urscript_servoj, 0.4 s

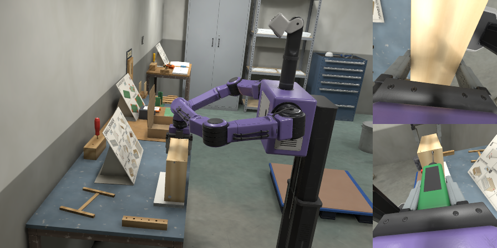R joints 76 66 74 74 148 91 -145, 503 -290 206, 1 97 -23, 100 -1 1, 46. L joints 83 19 91 89 48 109 -54, 493 9 209, -1 1 -100, -100 -1 0, 90. Torso joints 826. Base. Camera 435 1530 878, 2 -94 -33, -100 -4 7
servoj([1.3208, 1.1564, 1.2941, 1.2841, 2.5777, 1.5917, -2.5345]) # right
rq_move(130) # right
servoj([1.4460, 0.3306, 1.5966, 1.5552, 0.8429, 1.9011, -0.9470]) # left
rq_move(12) # left
set_torso([0.826])
set_base([0.000, 0.000, 0.0000])

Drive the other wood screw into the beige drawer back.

servoj([1.3231, 1.1473, 1.2951, 1.3128, 2.5868, 1.5601, -2.5088]) # right
rq_move(157) # right
servoj([1.4469, 0.3236, 1.6036, 1.5582, 0.8467, 1.8976, -0.9451]) # left
rq_move(40) # left
set_base([0.000, 0.000, 0.0002])
